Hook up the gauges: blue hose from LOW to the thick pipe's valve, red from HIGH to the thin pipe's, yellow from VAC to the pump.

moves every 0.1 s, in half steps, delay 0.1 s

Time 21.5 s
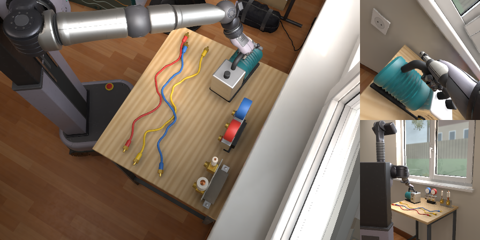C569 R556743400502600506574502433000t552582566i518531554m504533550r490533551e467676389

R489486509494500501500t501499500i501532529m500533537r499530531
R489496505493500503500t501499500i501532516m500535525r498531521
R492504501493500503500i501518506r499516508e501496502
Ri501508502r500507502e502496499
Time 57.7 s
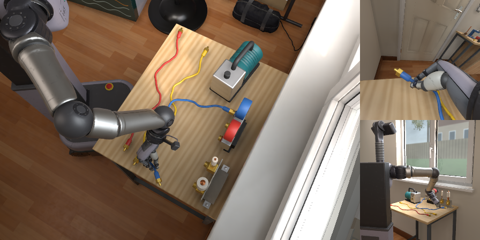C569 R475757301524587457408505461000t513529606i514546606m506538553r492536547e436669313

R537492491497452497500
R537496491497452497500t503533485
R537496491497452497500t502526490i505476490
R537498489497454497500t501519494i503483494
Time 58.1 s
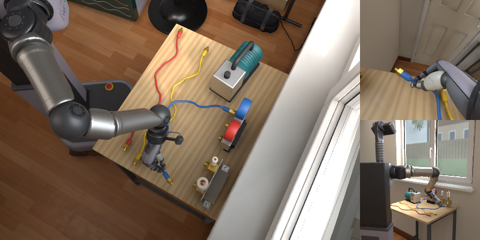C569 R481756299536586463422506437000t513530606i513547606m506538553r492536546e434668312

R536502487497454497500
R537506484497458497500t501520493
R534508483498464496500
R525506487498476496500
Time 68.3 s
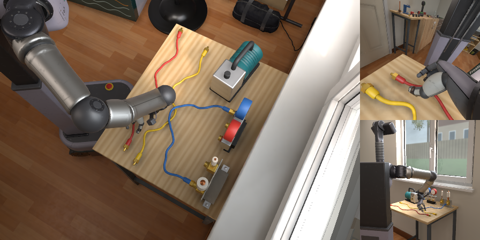C569 R455761337481584448409505541017t513519605i513560606m506537562r492534555e443676319

R489540479500508500500t501511497i501488497m500500499r500500498
R485548476t500504499i500495499m499500500r499500500
R487538479t501511497i502489497m500500498r500500498
R491522489499502498500t499496502i499505502m500500501r500500501
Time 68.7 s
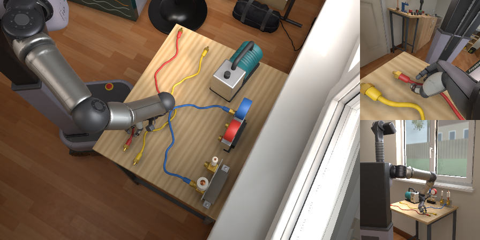C569 R453767334479584449410505544007t513525603i513552604m505537561r491534555e443678319

hold
hold
hold
Ri499505501
hold
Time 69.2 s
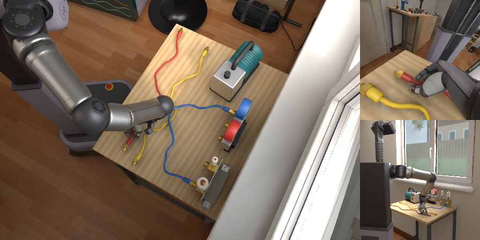C569 R453769333480584449411506545010t512522605i513554605m505537562r492534555e442679319

Rt500507500i500497501
R498502501
Rt500507500i500495500
R499502498t501506500i501493500
Rt501506500i501493500
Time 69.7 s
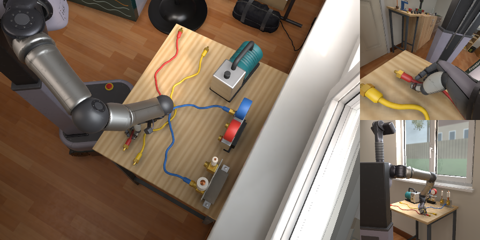C569 R452769333480584449411505545003t512528605i513551606m505537562r492534555e442679319

R501502497500500500500t500506499i501493499
Rt500508499i501491498
Rt500507499i500494499
Rt501514495i502485495m500500499r500500499
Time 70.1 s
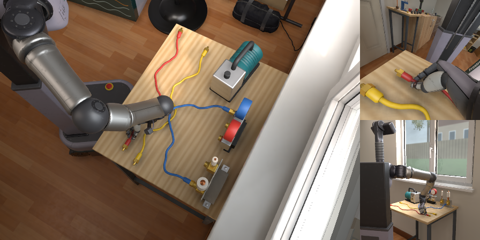C569 R453769333479584449411505545000t512530606i514548607m505537562r492534555e442679319

Rt503525490i505475489m500500497r500500497
R502486499500494500500t503531485i506469484
R502456499500484500500m500500497
R506428499500470500500t503528488i505473487m500500497r500500498
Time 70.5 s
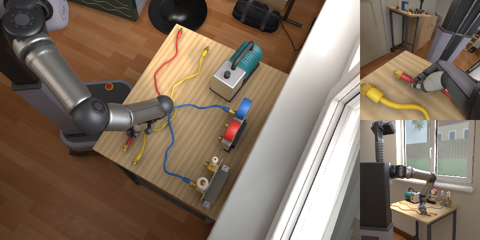C569 R453768333480584449410505543000t513530606i513546606m505537560r492534553e442679319

R510414498500460500500t502521493i504480492r500500498
R522418495500456500500t501518494i503483494m500500497r500500498
R535426491500454500500t502520493i504480492r500500498
R549438488498452501500t502523491i504478490m500500498r500500498
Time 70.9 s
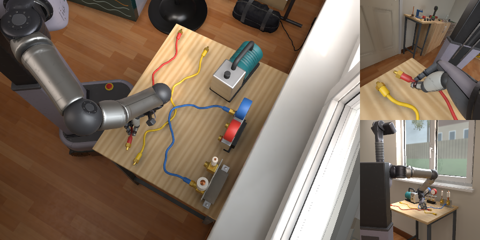C569 R455757332490584447404505526000t512530606i513547606m506537557r492534551e440673316

R559450486498452501500t503525490i505475489m500500498r500501498
R565462485498452501500t503527488i505473487m500500498r500501498
R572472485500452500500t503529487i506470485e519490514
R575478488500452500500t503531486i506469484m500501499r500501499e520496516
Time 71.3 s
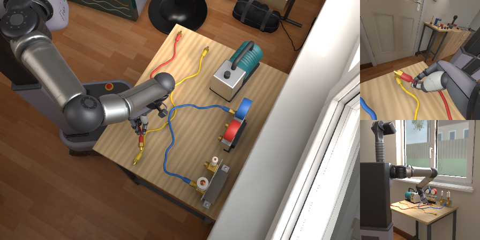C569 R466747329507584446400505496000t513530606i513547606m506537554r492535548e442669317

R577484491500452500500m500501499r500501499
R578490499500452500500
R579496506499452498500
R579500512499452498500
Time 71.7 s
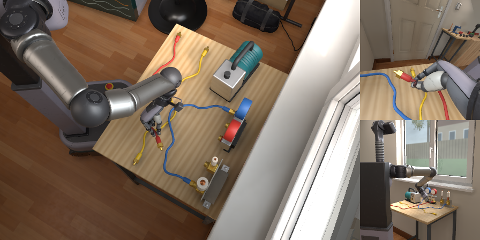C569 R479745328521584450405505469000t513531606i513547606m506538553r492536547e445668320

R577504517499452498500t503527488i505472487
R575510523500452500500t502520493i504479492
R571514529500452500500t501517494i503482493
R570518531500452500500
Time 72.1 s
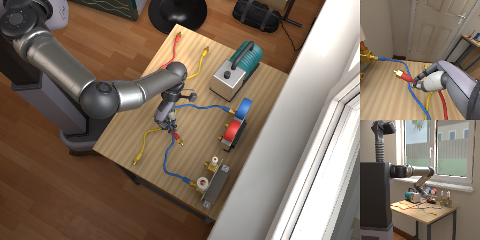C569 R491746330533584456415505447000t512530606i513547606m506538553r492536547e451668325

R570520531500452500500t502520492i504480492
R568526527500452500500t501519493i503482493
R568532521500452500500t502522492i504479492
R562538513502458499500t502524491i504477490
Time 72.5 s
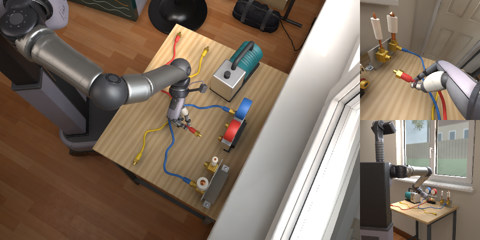C569 R503749335543584466433505426000t513530606i513546606m506538553r492536547e456669331

R555544502501468497500t503527489i505474488
R540538496t503529487i505473486
R523524497499490498500t503531485i506470484
hold
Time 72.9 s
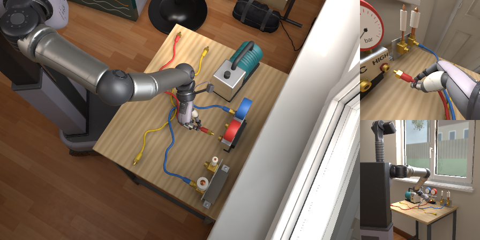C569 R514757336549584476449505414000t513530606i514547606m506538553r492536547e458672335

R500500500500498500500t502524490i504476489
Rt501517494i503483493
hold
hold
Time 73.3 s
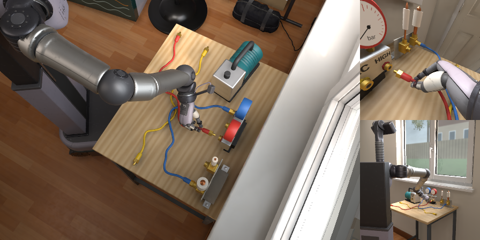C569 R514758336549584477450505413000t513530606i515547607m506538553r492536547e459673336

hold
R506500498
R510502493
R513502490
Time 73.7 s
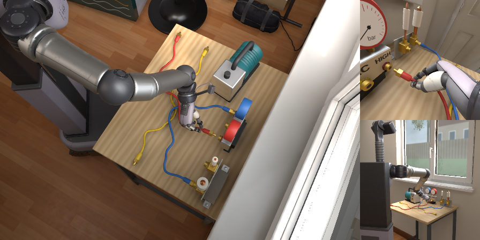C569 R515758336549584477450505413000t514531606i516548607m506538553r492536547e459673336

R512500493
R510498493
R507498497
R507498497
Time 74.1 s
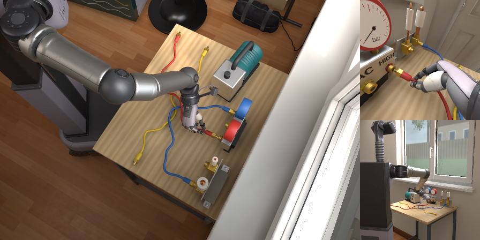C569 R517758334549584477450505413000t514531606i516548607m506538553r492536547e459673336

R507498497499500498500
R506496498494500492500
R506494499490502482500t500518493i501480492
R507494501485502474500t500521492i501477491
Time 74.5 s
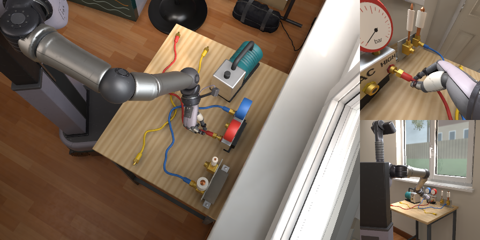C569 R518758334551582476450505413000t514531605i516548607m506538553r492536547e459674337

R507494501484502472500t501523491i503475489
R508496499483502470500t503526489i505473487
R509498496484502472500t503529487i505472486
R511500495489502479500t503531486i506469484
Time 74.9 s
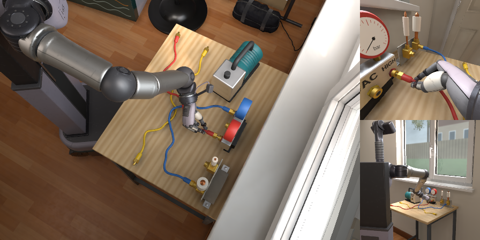C569 R519757334561573469450505414000t512530606i513547606m506538553r492536547e460675338

hold
hold
hold
R507496497
hold
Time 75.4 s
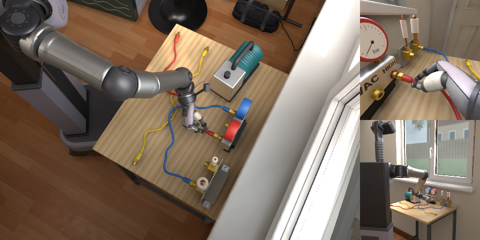C569 R519757334566566466450506414000t513531606i513547607m506538553r492536547e460676340

R511496495t505539477i509460474
R518498492t506542473i510457470
R523498488t506543473i510457469
R527498486
R529498486
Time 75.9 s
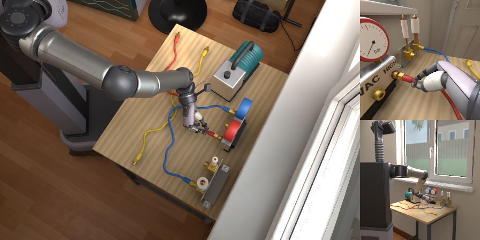C569 R520757334566567466450506414000t513532605i513548607m506538553r492536547e461676340

R530498485
R531500487
R531500487
hold
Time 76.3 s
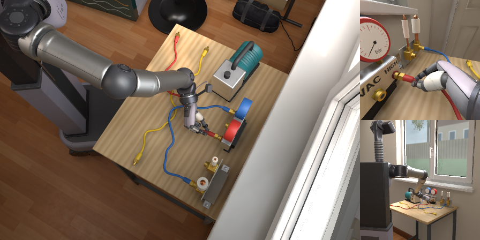C569 R520757333566567466449505414000t512533605i513549607m506538553r492536547e461677341

R523500488
hold
hold
R516500491t506539475i510456471
R508498494t505536479i509459475
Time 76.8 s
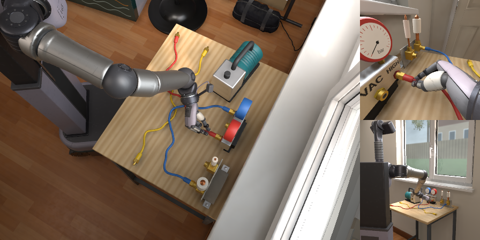C569 R521757333566567466450506414000t512533605i513549607m506538553r492536547e461677341

R504498498t505534481i509461477
R498498501t504533482i508462479
R497498503t504531483i508464480
R495498504t504531484i507465481
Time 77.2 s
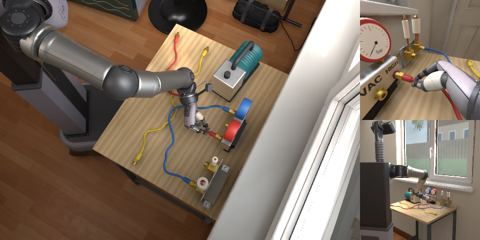C569 R520757334566566466450506414000t513532605i513549607m506538553r492536547e461676340

Rt504531485i507466482
R497498503t504530485
Rt503527487i506469485
Rt502519493i504477491
Rt501516494i503480493
hold
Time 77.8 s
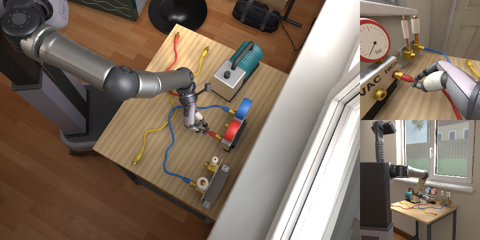C569 R520757334567566465450506414000t513532605i513548607m506538553r492536547e461676340

Rt500514495i501484494
Rt498504497i498494497m500499504r500499503
Rt498492499i497507499m500498507r500500506
Rt500488499i499511498m500500506r500498507
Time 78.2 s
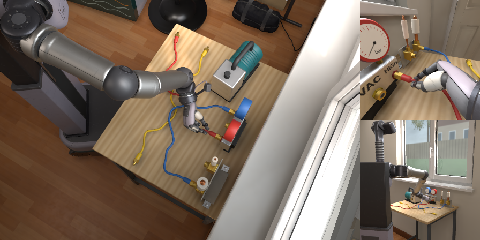C569 R520757334567566465450506414000t513531605i513548607m506537554r492536547e461676340

Rt500486499i499512498m500501504r500498507
Rt500492500m500501503r500499505
Rt500497500i500503500r500500502
Ri500500501m500499502
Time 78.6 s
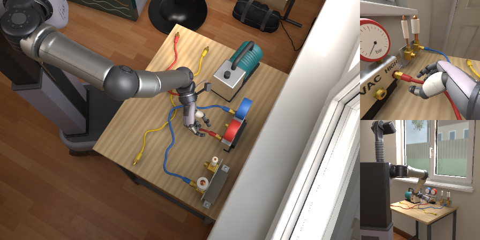C569 R520757334567566465450506414018t513519604i513560605m506537560r492533556e461676340

R492482508500496500500r500500499e493492483
R480450519500490500500
R469430535501480502500
R463430551502470504500
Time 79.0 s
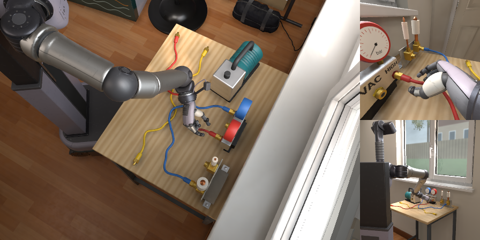C569 R519755335567566467451506413018t513518604i513560606m506536562r492534556e460675338

R464450563501460506500
R468468572501456506500
R470482578501454506500
R473490579501454506500
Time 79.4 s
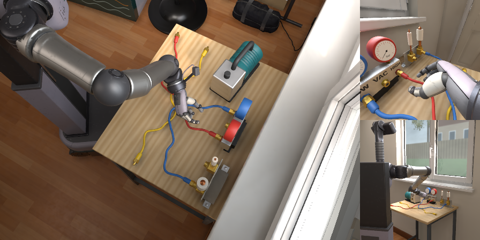C569 R514746345571568481470505405018t513518604i513560606m506536562r492534556e457667333

R474496581501454506500
R474500583501454506500
R474502583501454508500
R476500582501452508500
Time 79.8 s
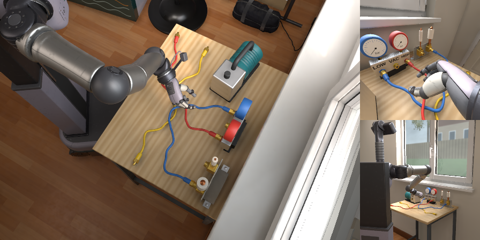C569 R509745358571571500495505400017t513518604i513560606m506536562r492534556e458664333

R476500582499454507500e508498509
R476500582499452507500
R476500582499454507500
R476500582499452507500
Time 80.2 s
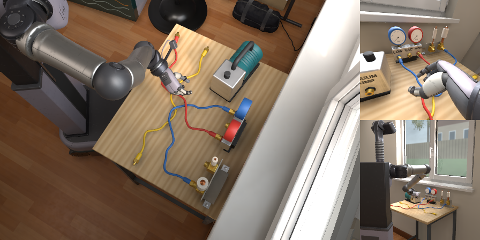C569 R506745370566573516518505402017t513518604i513560606m506536562r492534556e459663335

R477500584498454505500
R477500584498454505500
R477500584496454506500
R477500584496452506500
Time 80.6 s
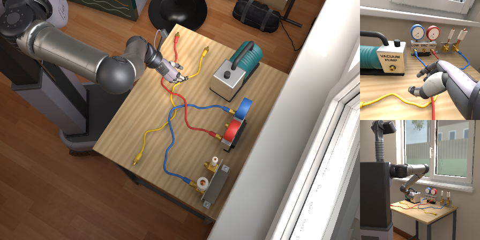C569 R502745384557576532544505410017t513518604i513560606m506536562r492534556e461662339

R477502584496452506500
R477502584496454506500
R477502584495454504500
R478502586495454504500
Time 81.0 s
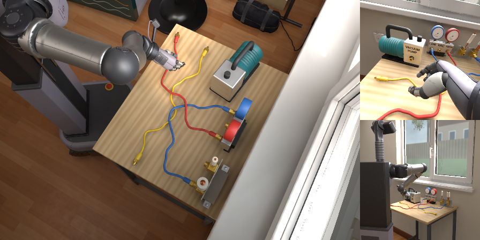C569 R497746400542579545568505427017t513518604i513560606m506536562r492534556e464660345

R480508585495452504500
R481516584495452504500
R483528577494452502500
R486542569493454503500
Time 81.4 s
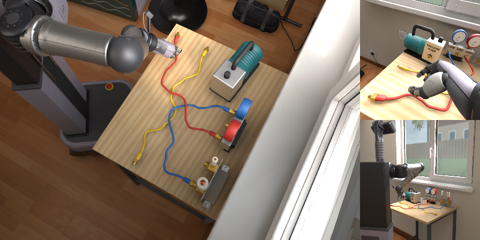C569 R493747414527581552585505448017t513518604i513560606m506536562r492534556e467659352

R489556557494460502500
R495568544496472502500
R498562527498484501500e504550520
R499540513
